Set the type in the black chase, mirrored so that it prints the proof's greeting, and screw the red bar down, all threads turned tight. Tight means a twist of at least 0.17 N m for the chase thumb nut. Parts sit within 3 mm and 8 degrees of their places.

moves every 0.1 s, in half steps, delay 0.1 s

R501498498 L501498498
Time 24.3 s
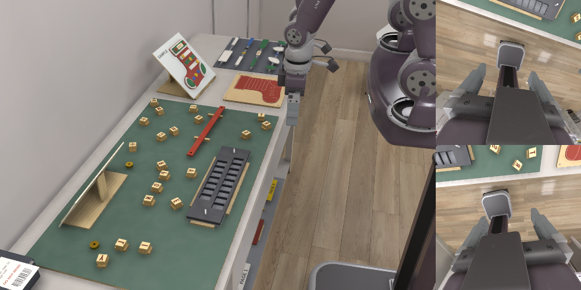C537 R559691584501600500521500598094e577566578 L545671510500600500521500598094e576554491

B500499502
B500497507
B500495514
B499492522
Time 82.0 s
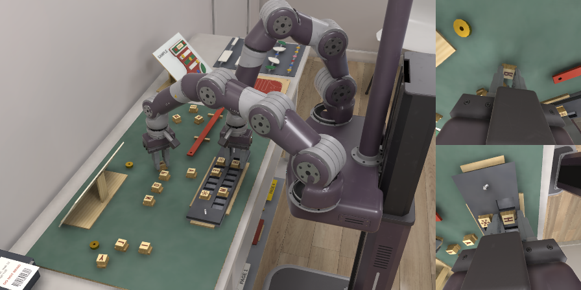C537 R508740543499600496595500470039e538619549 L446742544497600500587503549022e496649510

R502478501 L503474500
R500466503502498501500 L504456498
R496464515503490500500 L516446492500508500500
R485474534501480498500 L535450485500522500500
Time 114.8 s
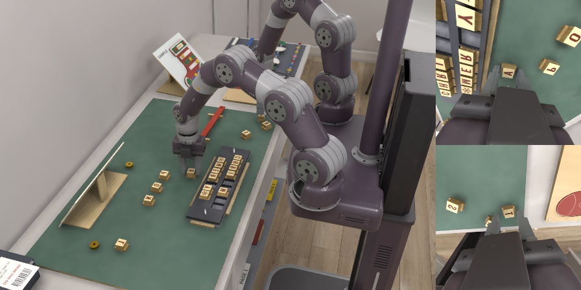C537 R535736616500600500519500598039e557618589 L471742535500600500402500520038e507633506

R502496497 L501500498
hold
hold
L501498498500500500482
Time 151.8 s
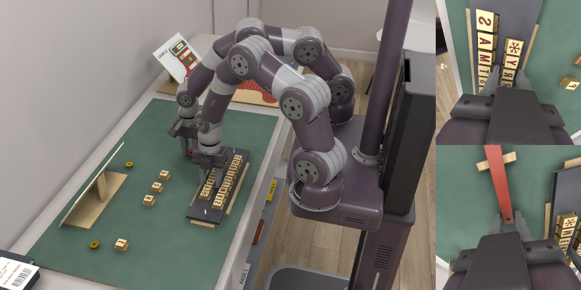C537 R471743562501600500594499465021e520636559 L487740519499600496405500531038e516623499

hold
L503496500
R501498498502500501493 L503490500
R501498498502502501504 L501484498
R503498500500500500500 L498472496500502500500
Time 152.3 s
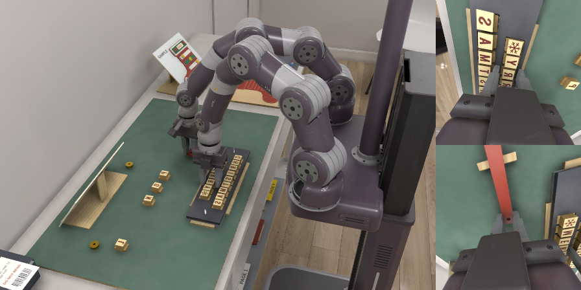C537 R471743562501600500594500465021e520636559 L487740519499600496405500531038e517623499

L492462494500506500500
R503500500500500500500 L475466480499514502500
R501498498 L455480464497526500500
R501492498 L428492445496536502500
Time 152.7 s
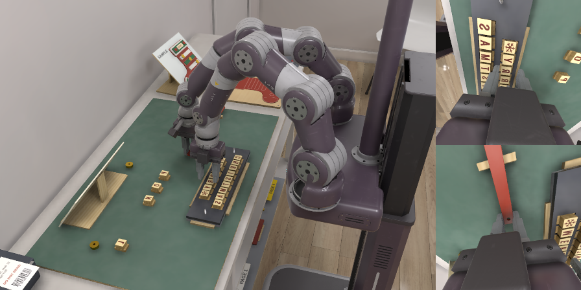C537 R471743562501600500594500465021e520636559 L485733517498600496407499536038e518619495

R501484498 L405498430495542503500
R502466494 L394498421496544505500
R504452483 L393498420496544505500
R511452455 L390498417495546506500
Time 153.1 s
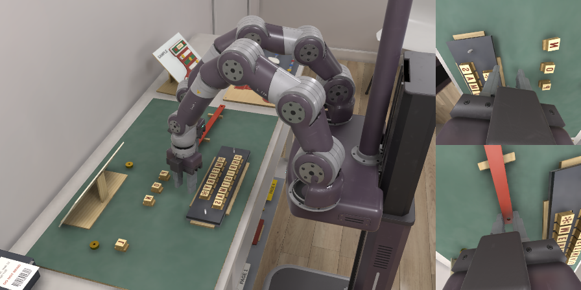C537 R471740561500600500594500465021e521634559 L466732503496600495421500561038e509621488

R517466427500498500500 L390498417495546506500
R522482395500496500500 L390498417497546507500
R527492373 L387500417497546507500
R529498364 L390500420497544507500
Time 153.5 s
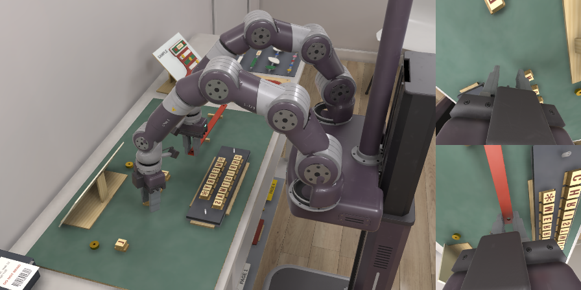C537 R474733546500600500594500466021e525628550 L442732485491599494446500584038e498628478

R530498360500496500500 L390498420498546509500
R530498360 L399500427498544509500
R530498360498496499500 L410502436498542509500
R530500370498496499500 L432510454498534506500
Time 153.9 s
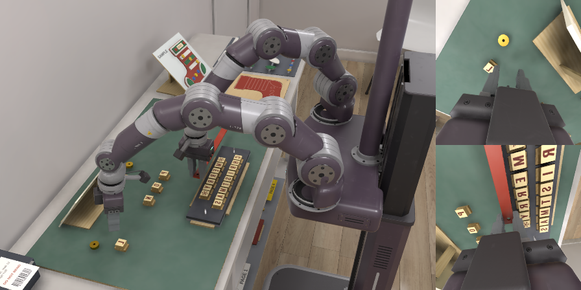C537 R480733517500600501594501467021e529629535 L419733468486599497477499597038e487640469

R527502386 L457516471499524504500
R520506414 L480518487499512504500
R514510447498498499500 L494514498
R507512475 L500506503
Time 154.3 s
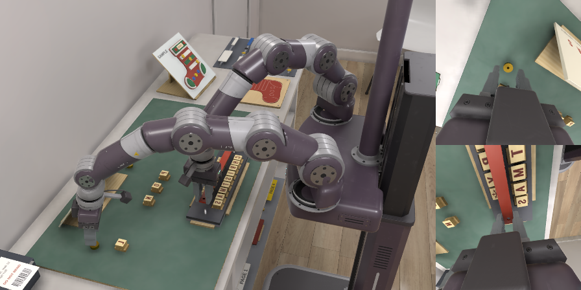C537 R484733492500600501595500468021e531633522 L408736460484599500495500600038e481650464

R503510493499498502500
R503506500
L502498501
R502498501503500500500
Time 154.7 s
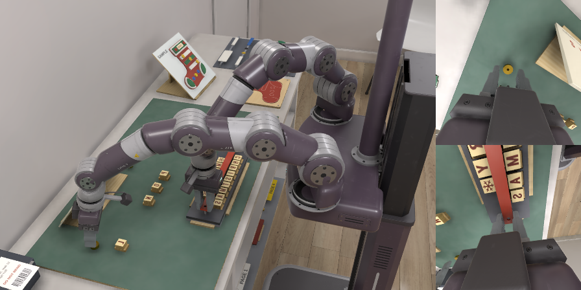C537 R485736489500600499595500470021e531635520 L408737460483599499495500600038e481651464

hold
hold
hold
hold
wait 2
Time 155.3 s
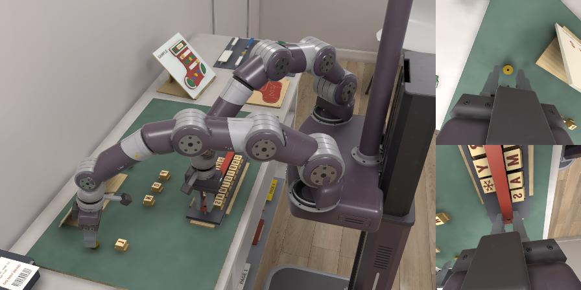C537 R485736489500600500595500470021e530635519 L408737460483599499495500600038e481651464

R505498504 L503496502
hold
R503496502
hold
hold
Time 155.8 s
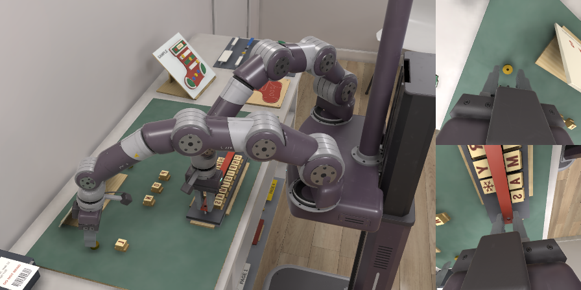C537 R485736489500600500595500470021e531635519 L408737460483599499495500600038e481651464

R502500501 L504502501
R502504501500502500500 L507510501
R502508501 L506524502500502500500
R502510501 L504532501
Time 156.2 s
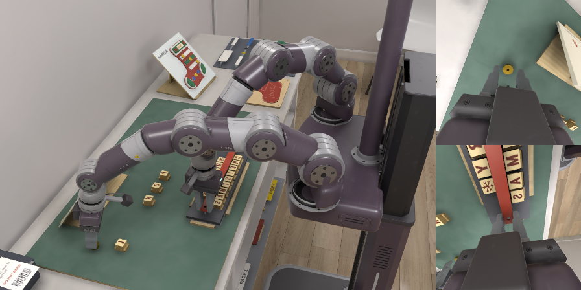C537 R485737489500600500595500469021e530635519 L409739460483599499495500600038e481651464

R502508501 L503526500
R502504501 L504514501
R503502502 L503506502
hold
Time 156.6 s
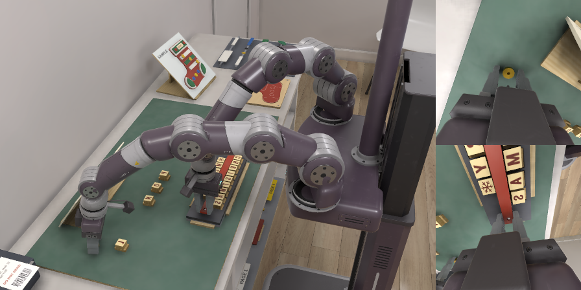C537 R485739489500600500595500469021e530637519 L409745460483599500496500600038e480655464

hold
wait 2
R503502502
R503508502
R502512501503500500500
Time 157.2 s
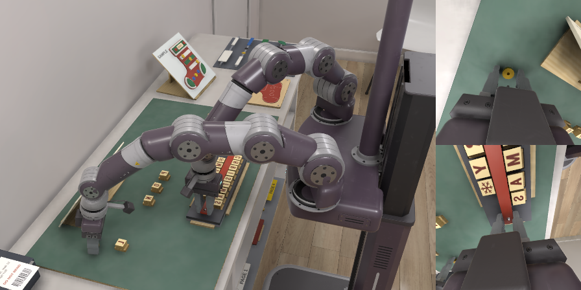C537 R485740489500600500595500469021e530637519 L409745461483599500496500600038e480655464

R503508500
R503504500
R503502502500500500500
hold
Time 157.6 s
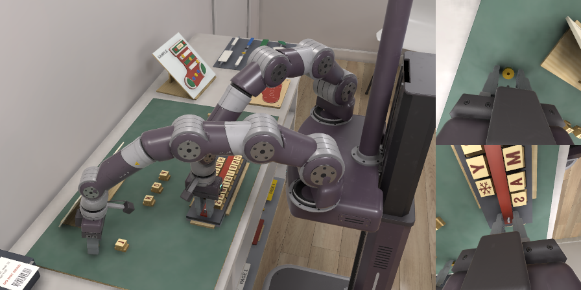C537 R485742489500600501595500469021e529639518 L409745460483599500496500600038e480655464

R503498502
hold
R502500501499500502515 L503496500500500500482
hold
hold
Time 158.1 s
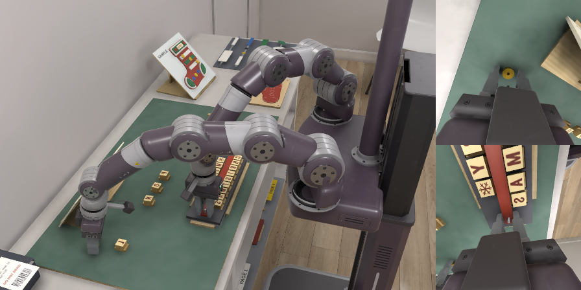C537 R485742489500600501595500469027e529639518 L409744460483599500496500600032e480655464

R504500501
R504498501
R504492501 L503492502500500500495
R502484501 L503482502
R502464504500502500500 L504462501499498502500
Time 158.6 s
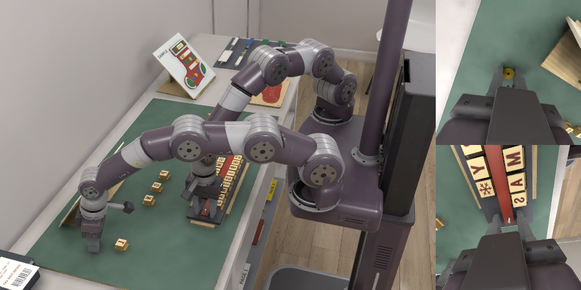C537 R485741489500600500595500469036e529638518 L409744460483599500496500600024e480655464

R503448510 L512446502500492500500
R502450530500508500500 L532444502500478500500
R502460555500516500500 L556452501500462500500
R502476584500524500500 L587472506498444499500
